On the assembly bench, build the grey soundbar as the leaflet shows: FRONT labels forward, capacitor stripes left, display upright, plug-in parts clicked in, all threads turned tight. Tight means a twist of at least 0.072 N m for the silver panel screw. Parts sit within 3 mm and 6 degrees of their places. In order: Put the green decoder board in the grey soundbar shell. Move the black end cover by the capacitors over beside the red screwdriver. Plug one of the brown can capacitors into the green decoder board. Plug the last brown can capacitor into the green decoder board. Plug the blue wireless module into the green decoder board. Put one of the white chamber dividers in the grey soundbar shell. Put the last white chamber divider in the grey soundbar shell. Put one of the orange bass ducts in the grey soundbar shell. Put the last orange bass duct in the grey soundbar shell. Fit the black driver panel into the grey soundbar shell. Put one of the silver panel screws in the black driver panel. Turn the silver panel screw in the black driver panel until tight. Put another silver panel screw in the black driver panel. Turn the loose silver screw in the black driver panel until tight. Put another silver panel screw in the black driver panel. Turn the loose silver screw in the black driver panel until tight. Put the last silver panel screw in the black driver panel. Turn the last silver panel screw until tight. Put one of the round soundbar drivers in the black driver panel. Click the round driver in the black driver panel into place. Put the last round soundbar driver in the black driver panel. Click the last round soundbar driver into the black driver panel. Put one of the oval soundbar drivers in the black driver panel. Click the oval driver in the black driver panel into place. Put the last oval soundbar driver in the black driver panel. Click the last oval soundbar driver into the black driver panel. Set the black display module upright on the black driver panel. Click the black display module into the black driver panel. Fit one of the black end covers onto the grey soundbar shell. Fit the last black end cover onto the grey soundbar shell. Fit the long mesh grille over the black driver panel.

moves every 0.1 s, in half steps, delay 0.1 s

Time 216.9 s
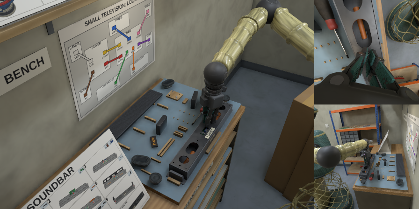C539 R553703481500600499514499401008e627621573

R500500509502606499500e506500503
R503500510502608499500e509496504
R505500509502606499500e508494502
R507500508500604500500e510492501
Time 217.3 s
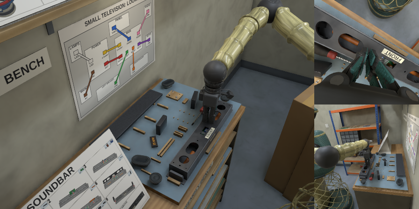C539 R554703484500600499439499421008e629620573

R507500505500604500500e511494503
R509500504502602499500e508496502
R508500502502602499500
R510500501500602500500
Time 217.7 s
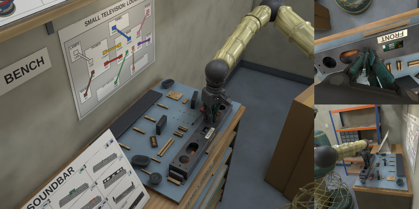C539 R556703485500600500403499476008e632619574

R511500499499604498500
R510500497499602498500e505494502
R509500495502602499500e500496500
R508500493502602499500
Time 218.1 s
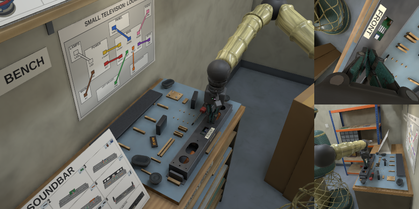C539 R558703484499600500414500550008e633617574

R507500492499602498500
R507500492500602500500
R506500490500604500500e498490496
R503500489500602500500e495492496
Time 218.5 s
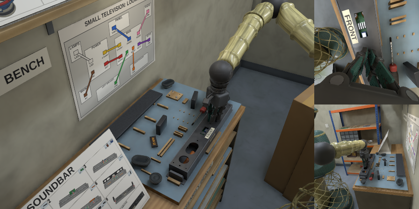C539 R559703482499600500482500598008e632615573

R501500488499604498500e488492491
R499500489500602500500e492488493
R496500488500602500500e491486491
R494500489500604500500e487486489
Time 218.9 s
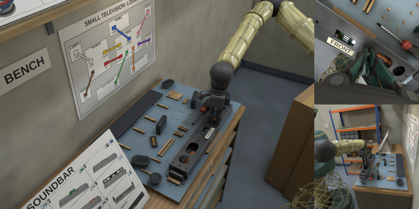C539 R559703480500600500555500583008e630612571

R493500492500602500500e487488489
R492500493500602500500
R491500496500602500500
R489500497500604500500
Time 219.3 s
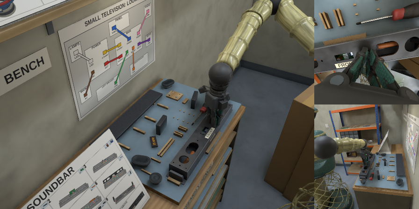C539 R557703479500600500595500531008e628608569

R490500499500606500500e493488492
R491500500500594500500e494492494
R496500500500554500500
hold
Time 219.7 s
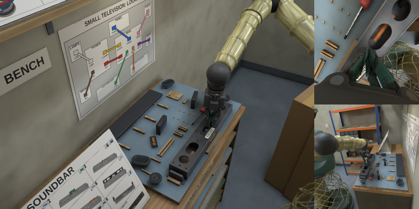C539 R555703479499600500595500470008e627606567

hold
R500500500500500500510
R500500500500500500507
hold
